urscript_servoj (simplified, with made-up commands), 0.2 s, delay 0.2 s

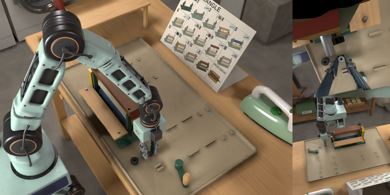R joints 19 23 -1 126 0 31 -110, 389 -132 38, 0 0 -100, 100 -1 0, 25. Torso joints 368. Base. Camera -9 -695 1112, 37 55 -75, 83 -56 0
servoj([0.3380, 0.4024, -0.0129, 2.1969, 0.0025, 0.5408, -1.9160])
rq_move(210)
set_torso([0.368])
set_base([0.000, 0.000, 0.0000])

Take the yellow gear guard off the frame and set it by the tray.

servoj([0.3383, 0.3835, -0.0125, 2.1957, 0.0017, 0.5603, -1.9154])
rq_move(188)
set_base([0.000, 0.000, 0.0001])
